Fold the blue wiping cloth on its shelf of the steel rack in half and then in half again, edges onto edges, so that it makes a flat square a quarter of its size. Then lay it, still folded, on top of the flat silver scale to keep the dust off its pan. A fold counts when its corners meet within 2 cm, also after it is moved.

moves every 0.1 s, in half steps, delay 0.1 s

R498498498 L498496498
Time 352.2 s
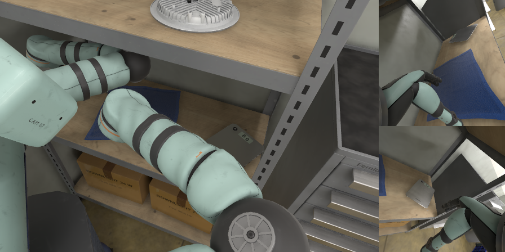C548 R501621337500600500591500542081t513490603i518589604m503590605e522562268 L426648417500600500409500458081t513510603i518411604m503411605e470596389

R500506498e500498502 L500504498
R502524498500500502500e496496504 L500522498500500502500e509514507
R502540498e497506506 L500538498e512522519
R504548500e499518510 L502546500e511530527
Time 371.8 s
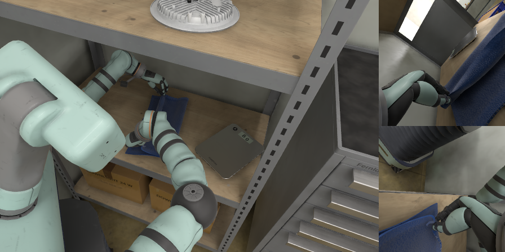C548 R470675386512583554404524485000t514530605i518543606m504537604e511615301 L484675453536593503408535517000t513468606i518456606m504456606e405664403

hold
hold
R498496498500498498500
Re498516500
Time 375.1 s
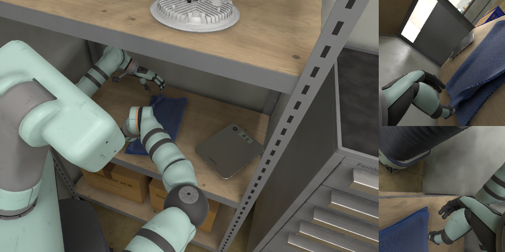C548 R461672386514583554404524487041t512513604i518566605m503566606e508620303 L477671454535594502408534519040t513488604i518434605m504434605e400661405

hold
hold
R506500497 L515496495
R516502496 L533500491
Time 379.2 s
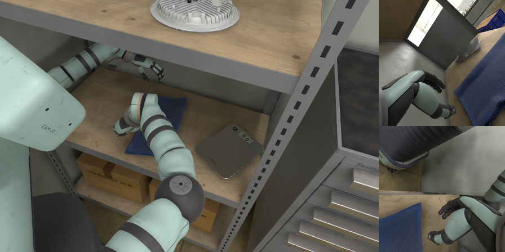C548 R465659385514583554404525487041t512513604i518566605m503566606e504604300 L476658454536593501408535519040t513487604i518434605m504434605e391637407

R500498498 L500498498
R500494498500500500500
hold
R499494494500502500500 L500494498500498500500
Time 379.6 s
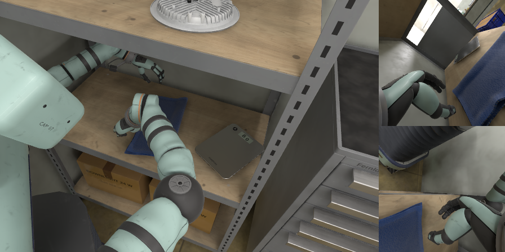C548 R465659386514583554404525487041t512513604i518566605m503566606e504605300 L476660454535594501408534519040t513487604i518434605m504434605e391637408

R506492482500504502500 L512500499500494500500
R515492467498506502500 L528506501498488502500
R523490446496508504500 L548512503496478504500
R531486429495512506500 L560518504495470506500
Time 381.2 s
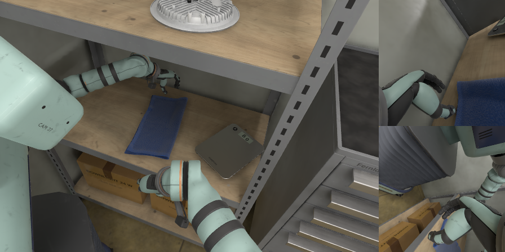C548 R493651327518592535403510522041t512513604i518566605m503566606e536596243 L493670454516598508422518440040t513487604i518434605m504434605e401641406

R523490448496510504500 L495504493495464508500
R513494469496506502500 L497502494495466506500
R507496487 L497502494493466505500
L495506493493466507500
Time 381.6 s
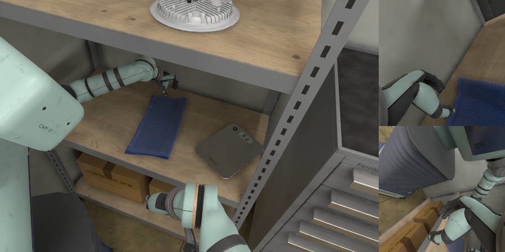C548 R498649315518594530405509530041t512513604i518566605m503566606e535594229 L492672453510599507440511421040t513487604i518434605m504434605e405645404

L495506493493466507500
R498496498 L497502494493466505500
L497502494495466506500
L496502496495470506500
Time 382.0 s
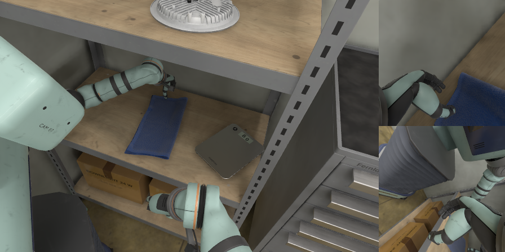C548 R499649315518594530405509530041t512513604i518566605m503566606e535593229 L491674452504600503463504407040t513487604i518434605m504434605e412648402

L496502496495478506500
L496500496498488504500
hold
L498496498500498500500
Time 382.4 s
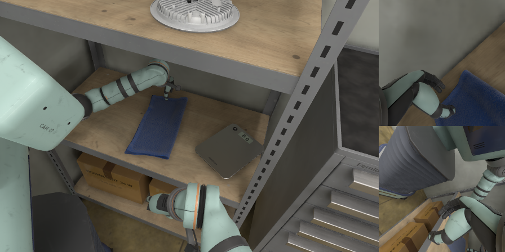C548 R499649315518594530405509530041t512513604i518566605m503566606e535593229 L490675452500600500479500402040t513487604i518434605m504434605e418649400

hold
hold
L500504498
L500514498500498500500
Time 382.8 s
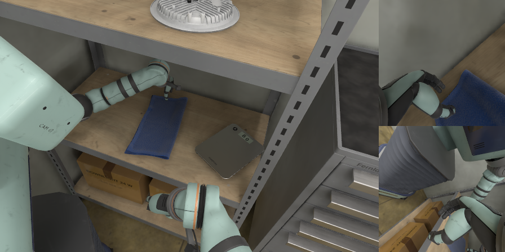C548 R499649315518594530405509530041t512513604i518566605m503566606e535593229 L490675452500600500480500402040t513487604i518434605m504434605e418649400

L500522496500496500500
L502526496500496500500
L502526496500496500500
L500520496
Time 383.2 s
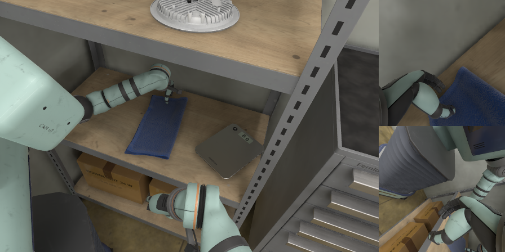C548 R499649315518594530405509530041t512513604i518566605m503566606e535593229 L491680451499600500482500402040t513487604i518434605m504434605e419650399

L498514498500498498500
L500506498
L500502498500500500500
hold
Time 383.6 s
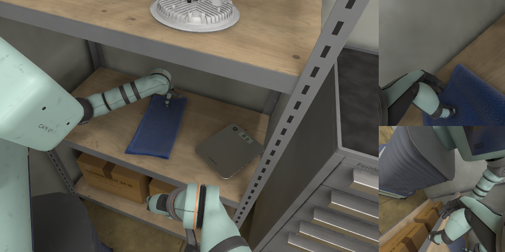C548 R498649315518594530405509530041t512513604i518566605m503566606e535593229 L491684451500600500484500401040t512487604i518435605m504435605e419651398

hold
L498502496t500495500i500505500m500505500
L499502494
L497502492t500495500
Lt501495500i500504500m500505500
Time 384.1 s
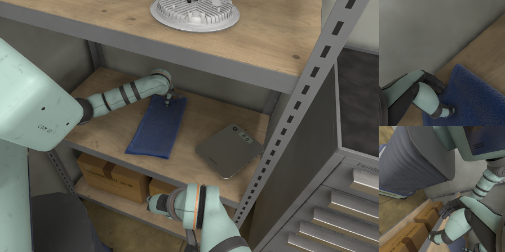C548 R499649315518594530405509530041t512513604i518566605m503566606e535593229 L491684451500600500484500401035t512485604i518438605m504438605e419651398

L499502494i500504500
L499502492t500496500i500504500m500504500
L497502492t500496500i500504500m500504500
L497502494t501496500i500504500m500504500
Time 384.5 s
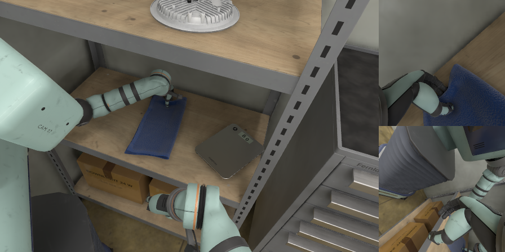C548 R499649315518594530405509530041t512513604i518566605m503566606e535593229 L491684450500600500484500401026t512481604i517442605m504442605e419652397

L499502494t500497500i500504500m500504500
L499502494t500497500i500504500m500504500
L499502492t500496500i500504500
L497502492i500505500m500504500
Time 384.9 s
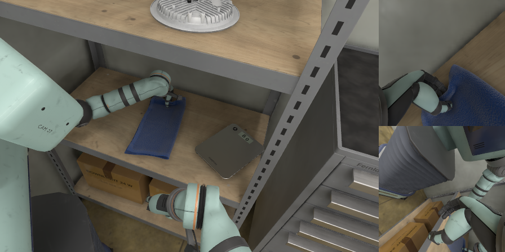C548 R499649315518594530405509530041t512513604i518566605m503566606e535593229 L491684448500600500484500401018t512477604i517446605m504447605e418653396

L497502494t501497501i500505500m500504501
L497502494t501497501i500505500
L497502492t501496500i500505500m500504500
L499504492t500495500i500506500m500505500
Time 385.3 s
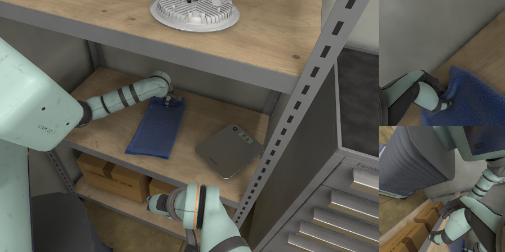C548 R499649315518594530405509530041t512513604i518566605m503566606e535593229 L490684447500600500484500401010t512473605i518450606m504451605e418653396

L499504494t500494500i500507500m500506500
Lt500497500i500503499
L498500496t501492498i500508498m500504499
L498494496t502482494i499514495m500507497
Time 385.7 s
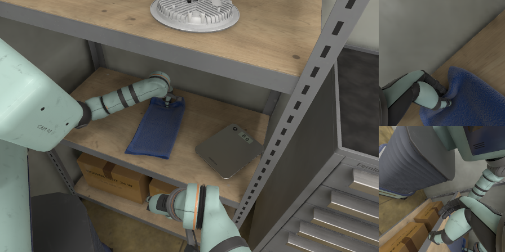C548 R499649315518594530405509530041t512513604i518566605m503566606e535593229 L490684447500600501484501401007t512473606i518453607m504453607e418653396

L497482494t503473489i498518492m500509495
L497466490502500500500t503472489i498518492m501510495
L494452477m501509495
L491442465504500498500e503504492
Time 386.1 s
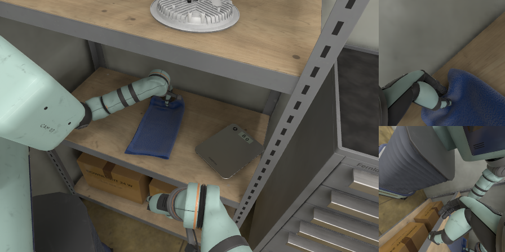C548 R499649315518594530405509530041t512513604i518566605m503566606e535593229 L490680446500600501484501401005t513472605i519455606m503455606e418654395

L490440457506500499500
L489444451508500499500
L485454442510500499500
L484464434512500499500
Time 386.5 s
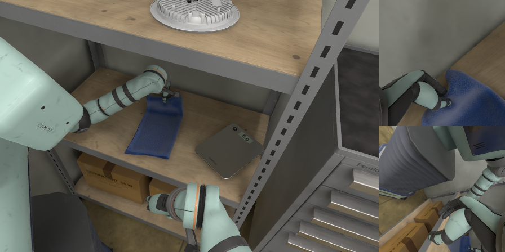C548 R499649315518594530405509530041t512513604i518566605m503566606e535593229 L488668437501600505484505401005t512472605i517455606m504455606e418657392

L483474428514500499500
L483484424516500500500e490526461
L483496424516500500500e481524464
L483506424516500498500e477524464
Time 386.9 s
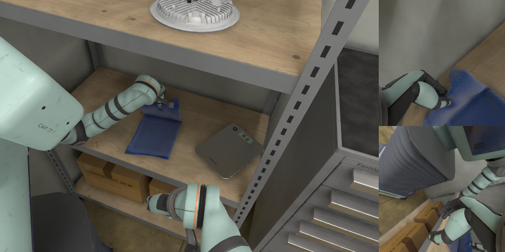C548 R499649315518594530405509530041t512513604i518566605m503566606e535593229 L485663422503599516484516403004t512471605i517454606m504454606e417663383

L483518426516500498500e471522467
L485526430516500500500
L486534436512500499500
L487538447510500499500
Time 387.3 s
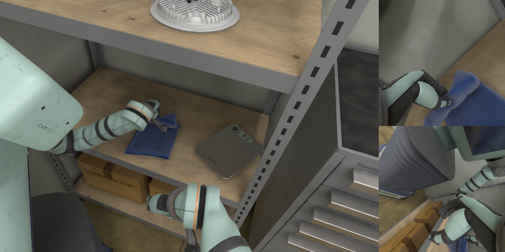C548 R499649315518594530405509530041t512513604i518566605m503566606e535593229 L481666407505596528484529406004t512471605i517454607m504454606e410668376

L489530463506500499500
L492518477504500498500
L497508488
hold
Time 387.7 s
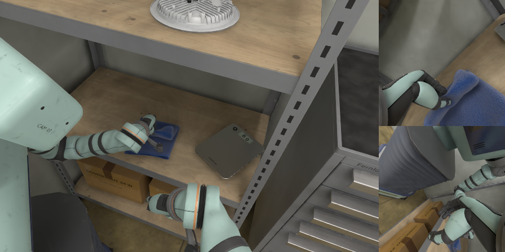C548 R499649315518594530405509530041t512513604i518566605m503566606e535593229 L479673398506594534485534407004t512471605i517454607m504454606e405670372

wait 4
L498498500
hold
hold
hold
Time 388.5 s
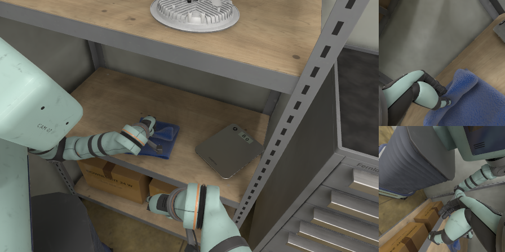C548 R499649315518594530405509530041t512513604i518566605m503566606e535593229 L479674398506594534485534407004t512471605i517454607m504454606e404670372

L500498498500498500500
L501500494500494500500
L501504488500490500500
L504508484502488500500
L503510486502492500500
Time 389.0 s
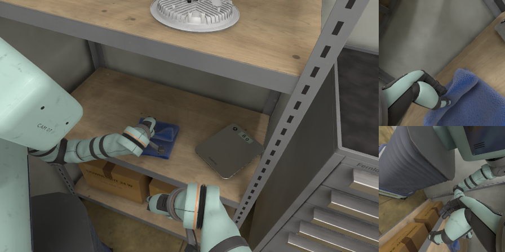C548 R499649315518594530405509530041t512513604i518566605m503566606e535593229 L479675397504594534488534407004t512471605i517454607m504454606e406671369

L501514492500496500500e506500497
L498512496e502498504
L498508498500498500500e502498504
Le502500502
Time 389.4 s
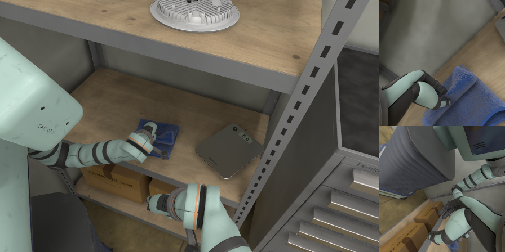C548 R499649315518594530405509530041t512513604i518566605m503566606e535593229 L480678395503594534492534406004t512471605i517454607m504454606e407671366

hold
hold
L498498498
L498498496
L499498494
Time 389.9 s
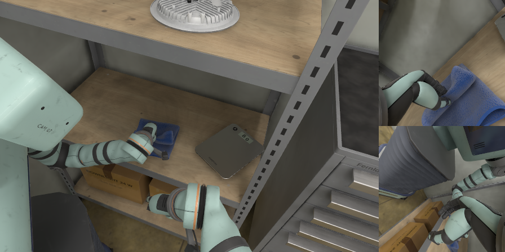C548 R499649315518594530405509530041t512513604i518566605m503566606e535593229 L480679395502594534493534406004t512471605i517454607m504454606e407671366

hold
hold
L498498498
hold
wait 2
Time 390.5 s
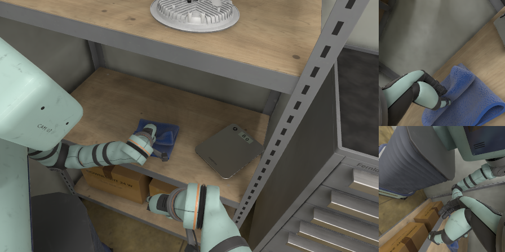C548 R499649315518594530405509530041t512513604i518566605m503566606e535593229 L480679394502594534493534406004t512471605i517454607m504454606e407672366

hold
Lt502484494i499511496m500503497
L498496498t501502499i500494500m500490499
Lt501515499i500487499m500486499
Lt501517499i500482499m500483499
Lt501517499i500482497
Lt500507500i500490499
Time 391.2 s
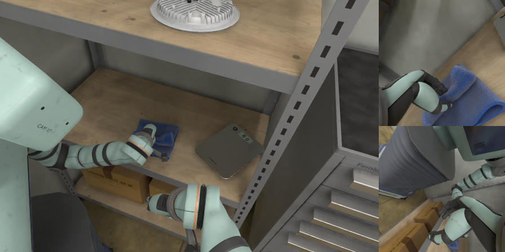C548 R499649315518594530405509530041t512513604i518566605m503566606e535593229 L480679394502594534493534406026t513481604i517443606m504441605e407672365

Li500497499m500498500
hold
L498496498t500499500i500501500
L498496496i500501501
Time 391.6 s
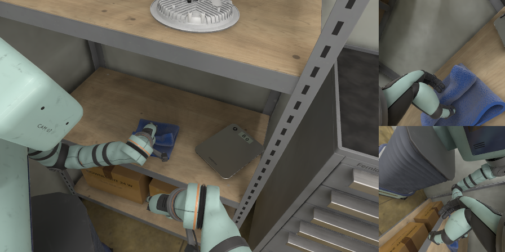C548 R499649315518594530405509530041t512513604i518566605m503566606e535593229 L480679394502594534493534406041t513488604i517434605m504434605e407672365

L499496494
L499496492
L499496492
L499496494
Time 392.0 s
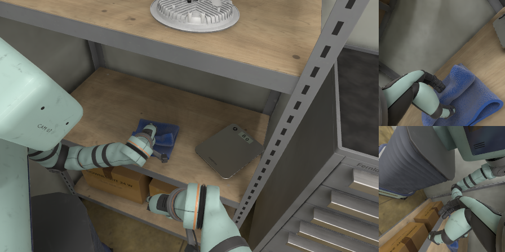C548 R499649315518594530405509530041t512513604i518566605m503566606e535593229 L480679392502594534493534406040t513487604i517435606m504434605e407672364

L499496494498500500500
L499492494
L496482496492500499500
L498472498486500501500
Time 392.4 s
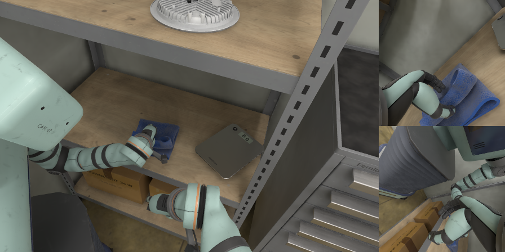C548 R499649315518594530405509530041t512513604i518566605m503566606e535593229 L480678391502595533493533406040t513487604i517435606m504434605e408672363

L500462500480500502500
L500458502478500502500
L498466500482500500500
L498476500488500501500
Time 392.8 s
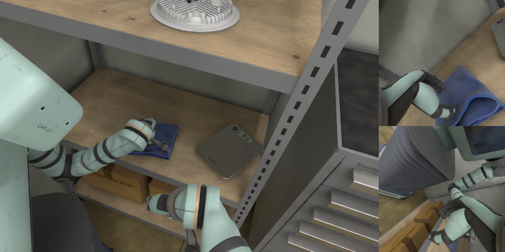C548 R499649315518594530405509530041t512513604i518566605m503566606e535593229 L480670391502598518493518402040t513487604i517435606m504434605e415673356

L498486500
hold
hold
hold
L490502501t500497500i500503500m500502500
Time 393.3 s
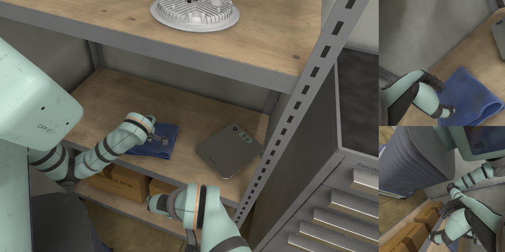C548 R499649315518594530405509530041t512513604i518566605m503566606e535593229 L480668391501599514493514401040t513487604i517435606m504434605e419673353

L478506504498500500500t500496500m500501500
L463510507t500489499i500507499m500503500e463502513
L449516509498498500500t500499500i500502499m500501500e444502515
L443520511496498500500t500501500i500499500m500502500e437500512
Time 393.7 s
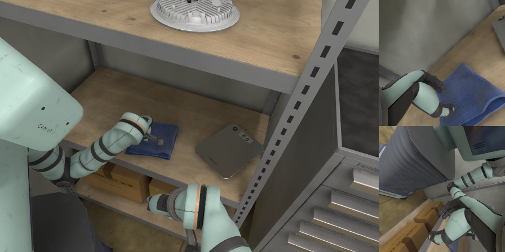C548 R499649315518594530405509530041t512513604i518566605m503566606e535593229 L475670391501599513493513401034t513483604i517438605m504436605e413674354

L445518511
L459512508498500502500
L473508506
hold
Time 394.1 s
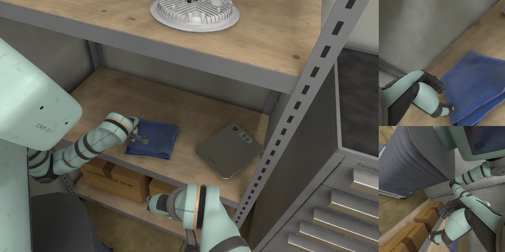C548 R499649315518594530405509530041t512513604i518566605m503566606e535593229 L464674394501599511493511401034t513484604i517437605m504437605e400674356

L496498500
hold
hold
L500500496500502500500
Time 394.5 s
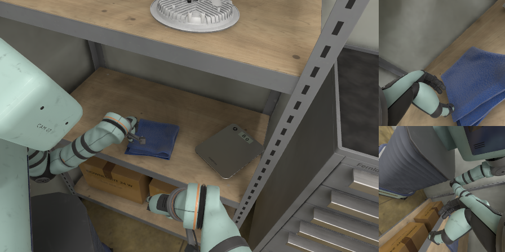C548 R499649315518594530405509530041t512513604i518566605m503566606e535593229 L463675394500599511493511401034t513484604i517437605m504438605e398673356

L505502492500504498500
L511504489500508498500
L516506483500512500500
L516508481500514500500
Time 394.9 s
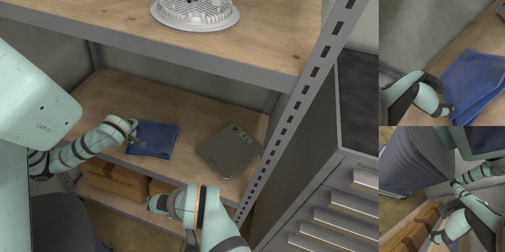C548 R499649315518594530405509530041t512513604i518566605m503566606e535593229 L465676392501599511489511401034t513484604i517437605m504438605e397673357

L516508481498514500500
L511504487498510500500
L509502491500506500500
hold
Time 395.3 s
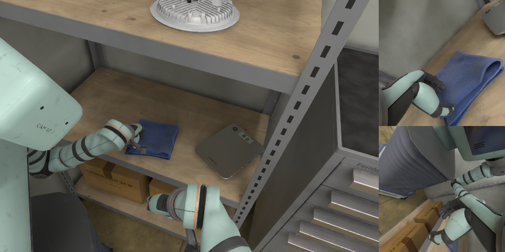C548 R499649315518594530405509530041t512513604i518566605m503566606e535593229 L468678389502599510480510402034t513484604i517437605m504438605e396673359

hold
hold
L498500498500500498500
L496506496502502498500
L496510496e488494519
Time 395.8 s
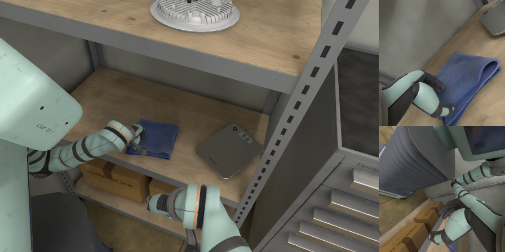C548 R499649315518594530405509530041t512513604i518566605m503566606e535593229 L468679388502599510480510403034t513484604i517437605m504438605e396673360

L498510498502500498500
L498508498
L498506500
hold
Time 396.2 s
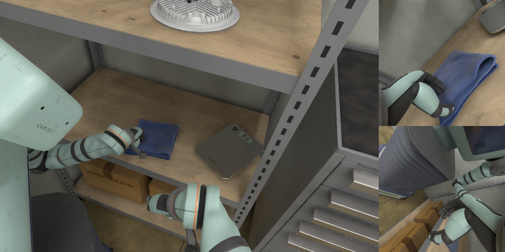C548 R499649315518594530405509530041t512513604i518566605m503566606e535593229 L468681388503599512479512403034t513484604i517437605m504438605e393671363

hold
hold
L500494500t500500501i501500500
L500490500
L498492498
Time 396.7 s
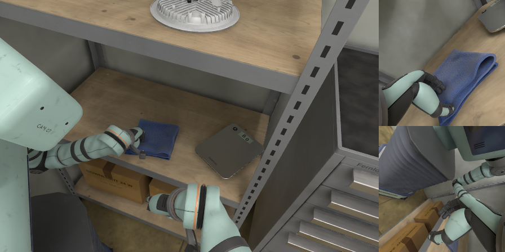C548 R499649315518594530405509530041t512513604i518566605m503566606e535593229 L468682388503599512479512403034t513484604i517437605m504438605e393671363

hold
hold
hold
L500494500t500500499
hold
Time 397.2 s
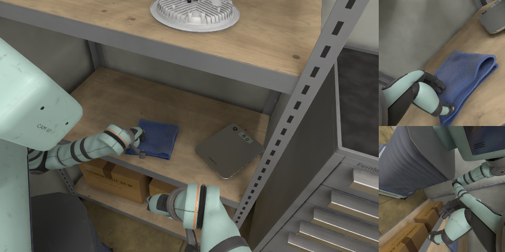C548 R499649315518594530405509530041t512513604i518566605m503566606e535593229 L468681388503599512479512403033t513484605i518437605m504438605e393672362

L498494500
L498496500
hold
hold
L500498502t500498500i499503500m500502500
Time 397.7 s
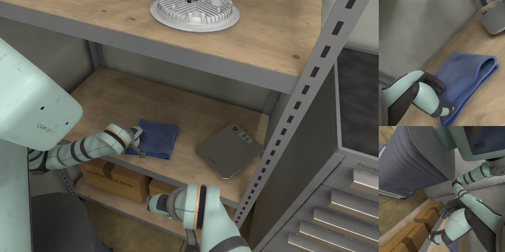C548 R499649315518594530405509530041t512513604i518566605m503566606e535593229 L468680388503599512479512403034t513484604i518437605m504438605e394672362

L500498504t500496500i499506500m500505500
L500498504
L500498504t500496500i500506500m500505500
L500496504t500497500i500506500m500505500
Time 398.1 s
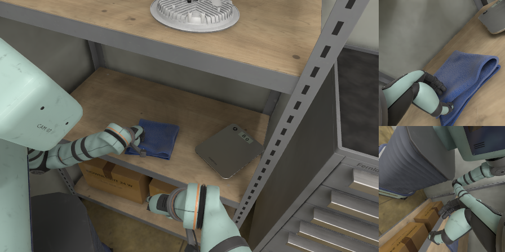C548 R499649315518594530405509530041t512513604i518566605m503566606e535593229 L468681389503599512479512403026t513481604i517443606m504442605e394672362

L500496504t500497500i500506500m500505500
L500498504t500497500i500506500m500505500
L500498504t500496500i500506500m500505500
L500498504t500496500i500506499m500505500
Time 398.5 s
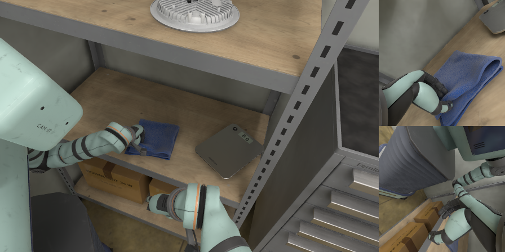C548 R499649315518594530405509530041t512513604i518566605m503566606e535593229 L468681390503599512479512403016t513477604i517449606m504448605e394671363

L500498504t500496500i500507499m500505500
L500498504t500496500i500506500m500505500
L500498504t500496500i500505500m500505500
L500498504t500495500i500506499m500505500
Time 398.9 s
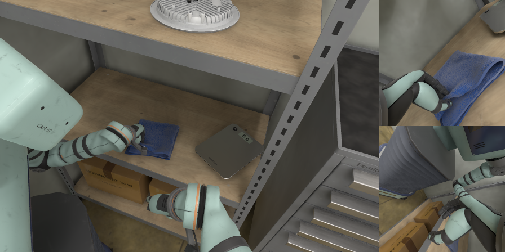C548 R499649315518594530405509530041t512513604i518566605m503566606e535593229 L469681391503599512479512403008t513474605i518455606m504453605e394671364

L500498504t500495500i500507498m500506500
Lt500494500m500506500
L500496500t500498499m500507499
L498494498t500491498i499506498m500503498
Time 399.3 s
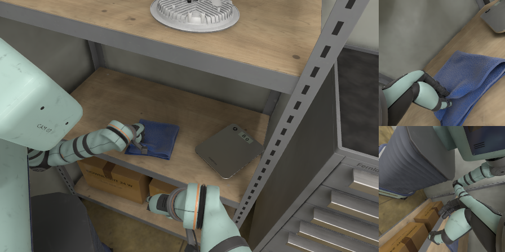C548 R499649315518594530405509530041t512513604i518566605m503566606e535593229 L469681392503599512479512403004t512474606i518458605m503457607e394671365

L499492494t501486496i499509497m500504497
L497488490t502482495i499510496m500504497
L497484490
L497486492
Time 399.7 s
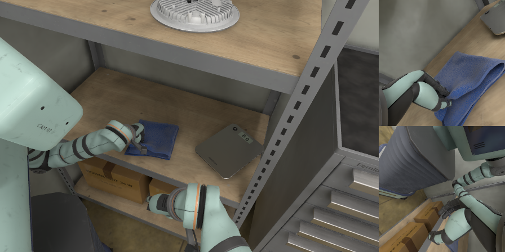C548 R499649315518594530405509530041t512513604i518566605m503566606e535593229 L469679390503599512479512403001t512473605i520460605m503459606e395672363

L499490492
hold
hold
L498496500
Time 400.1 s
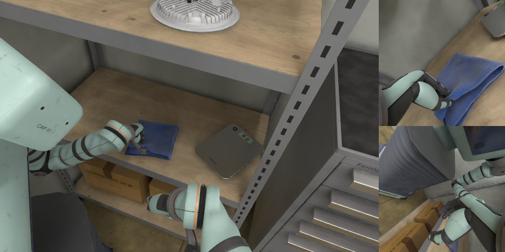C548 R499649315518594530405509530041t512513604i518566605m503566606e535593229 L469678389503599512479512403001t512473605i521461605m503459606e396672361

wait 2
L500502498
L500508496
L500510496500500502500
L500508496e503498506
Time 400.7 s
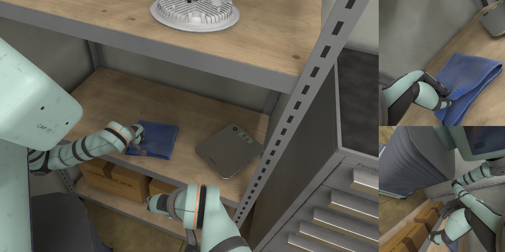C548 R499649315518594530405509530041t512513604i518566605m503566606e535593229 L469679389503599512479512403001t512473605i521461605m503459606e395672361

L500504496e503498508
hold
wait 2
L498496498t501486496i496505498m501502499
L498496496t501497498i497494501m501491500
